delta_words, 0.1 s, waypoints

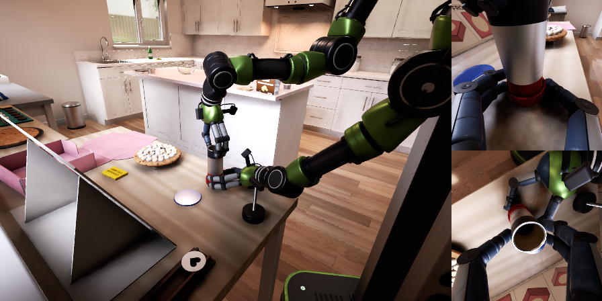R -24 305 651, 12 98 -18, 50 -21 -84, 41, tips 0 -30 145, 12 29 146, -12 29 146. L -19 399 650, -92 26 28, 33 15 93, 51, tips 0 34 145, 12 -33 147, -12 -35 146. Base. Camera 417, 1 42 91, 100 -3 0

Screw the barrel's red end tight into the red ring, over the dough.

R right 2 down 2 cw 61 tipright 1 close 14t500521494i500482495m500484496 L left 1 tipaway 0 close 15t500492499i500505499m500509499 B500499501
